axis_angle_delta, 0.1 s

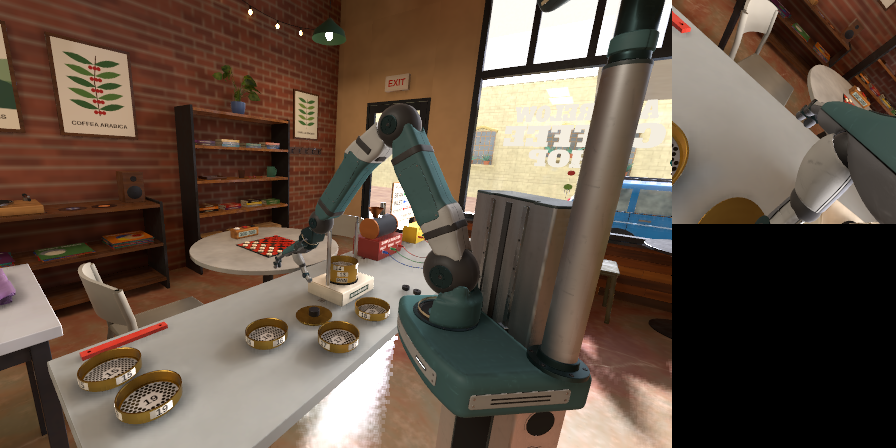R 408 -372 147, 0 0 -100, 66 -75 0, 96, tips 15 -36 106, 22 130 107, 4 131 108. Base. Camera 391 576 550, -13 -97 -22, -99 12 4

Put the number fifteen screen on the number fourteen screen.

position: 5.0 3.0 -0.5; rotation: -0.01 -0.10 1.00 6.1; thumb: 0.0 0.0 -0.1; index: 0.0 0.0 0.0; middle: 0.0 0.0 0.0
